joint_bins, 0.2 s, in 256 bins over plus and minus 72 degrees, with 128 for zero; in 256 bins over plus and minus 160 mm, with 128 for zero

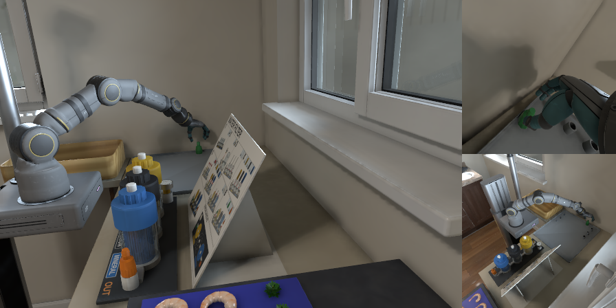R joints -40 56 9 60 -33 20 60, 534 481 74, 0 35 -94, 96 26 10, 46, tips 12 10 104, 17 69 105, 3 68 105. Torso joints 502. Base. Camera 484 -1009 449, 12 95 -29, 99 -14 -5

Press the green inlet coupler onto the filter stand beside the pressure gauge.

128 128 128 128 128 128 128 146 128 128 128 128 128 128 128 128 128 128 128 128 128
